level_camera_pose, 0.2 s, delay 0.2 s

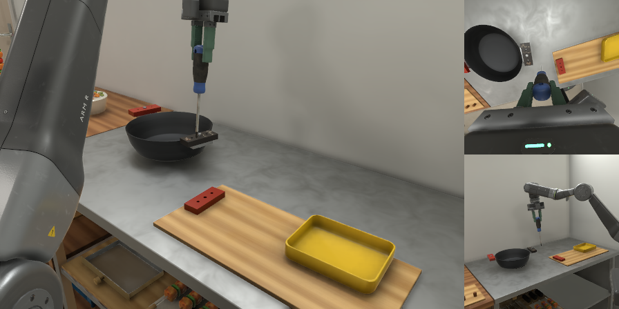R -65 150 859, -7 99 -11, 62 -5 -78, 32. Base. Camera 1312, 0 41 91, 100 -1 0
R484538465493599489562495422032 B500500500

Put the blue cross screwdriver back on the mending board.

R488544447473593475498473404023
